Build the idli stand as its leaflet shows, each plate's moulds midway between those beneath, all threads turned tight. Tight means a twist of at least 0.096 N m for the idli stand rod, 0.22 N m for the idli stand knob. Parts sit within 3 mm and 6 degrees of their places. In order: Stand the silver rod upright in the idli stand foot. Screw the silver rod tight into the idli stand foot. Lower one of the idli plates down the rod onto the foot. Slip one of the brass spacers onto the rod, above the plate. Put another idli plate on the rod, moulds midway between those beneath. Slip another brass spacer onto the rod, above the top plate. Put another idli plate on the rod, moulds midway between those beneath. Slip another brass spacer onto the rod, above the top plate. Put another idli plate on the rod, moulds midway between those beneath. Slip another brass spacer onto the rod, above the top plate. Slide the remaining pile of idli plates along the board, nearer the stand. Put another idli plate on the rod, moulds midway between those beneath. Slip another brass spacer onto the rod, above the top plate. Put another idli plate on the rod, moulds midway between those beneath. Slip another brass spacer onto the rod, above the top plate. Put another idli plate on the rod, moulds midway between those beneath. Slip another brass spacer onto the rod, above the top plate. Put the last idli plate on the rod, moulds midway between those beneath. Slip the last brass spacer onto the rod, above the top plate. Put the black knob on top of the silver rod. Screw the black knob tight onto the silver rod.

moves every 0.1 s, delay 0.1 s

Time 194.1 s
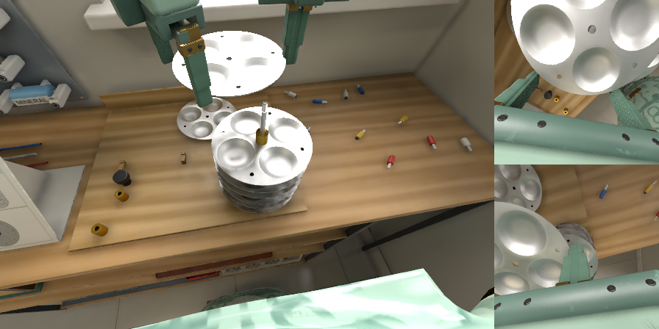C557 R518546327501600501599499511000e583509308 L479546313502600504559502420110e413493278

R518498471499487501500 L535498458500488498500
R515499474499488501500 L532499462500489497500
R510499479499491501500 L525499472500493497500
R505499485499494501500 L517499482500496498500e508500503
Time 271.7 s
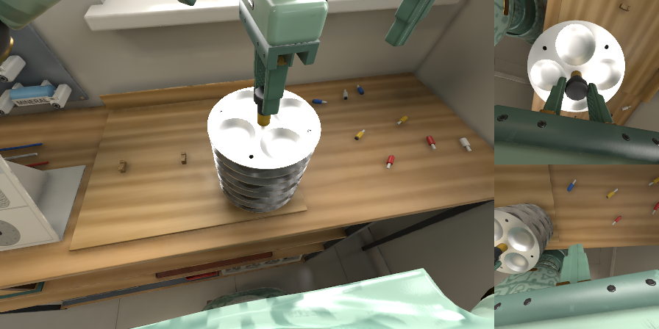C557 R550536322500600499594500534000e610507290 L506549307500600500477500597032e439515294

hold
hold
L500500499500502500528
hold
L500500500
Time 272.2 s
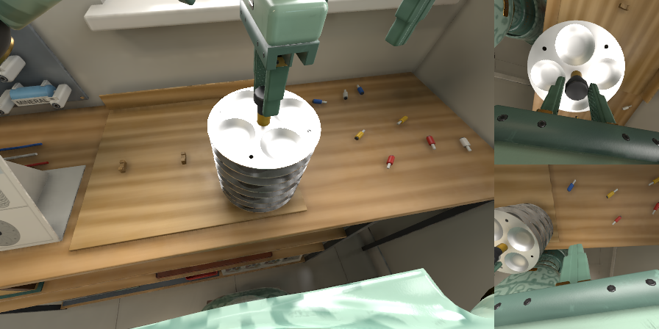C557 R550536322500600499594500534000e610507290 L506549307500600500478500597052e439515294

hold
R501499500501500500510 L500497499
R501499500501500500507 L500493499
R502500500500500500513 L498489500500499500500
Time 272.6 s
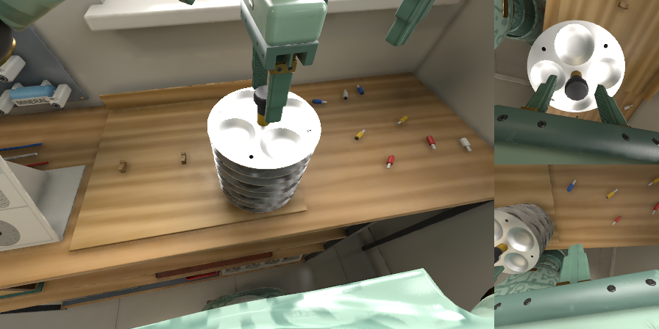C557 R550536322500600500594500534002e610507290 L506548307500600500479500598060e439515294

R503500500 L495485501500498500500
R504499501500500500520 L487486503500495500506
R504499501 L476490506500492499500
R504500501500500500510 L467495508500489499507
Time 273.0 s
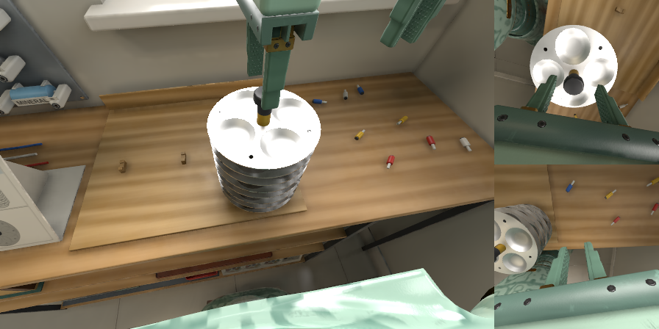C557 R551536323500600500594500534025e611507289 L503543307500600500475500597066e437511292

R504500501 L460499510500487500500
R504499501500500500510 L459501510500487501505
R504499501 L460502510500487501500
R504500501500500500505 L467501508500489500500
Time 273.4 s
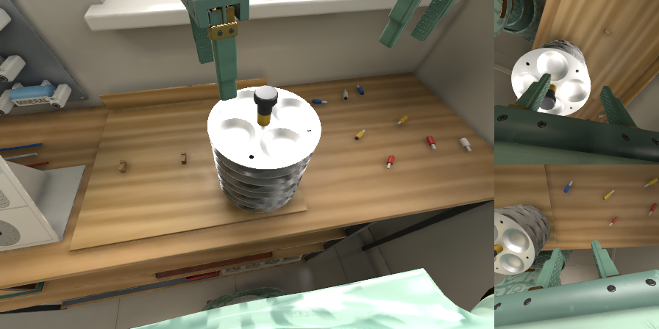C557 R553536323500600500594500534045e612507288 L487542312500600500457500591078e422510290

R503500500 L477501505500492500500
L487500503500495501500
hold
L500499500500500500503
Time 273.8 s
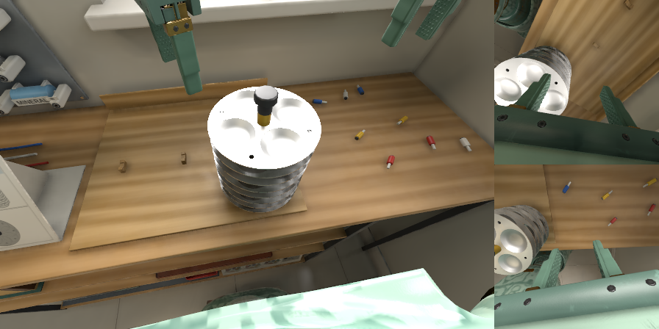C557 R555536324500600500594500534050e613507288 L476543315500600500446500584078e413510287

L500500499
R500499500
hold
hold
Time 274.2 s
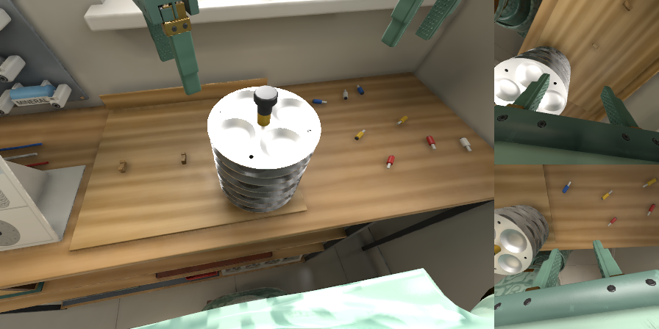C557 R555536324500600500594500534050e612507288 L476543315500600500446500584081e413510287

hold
hold
hold
hold
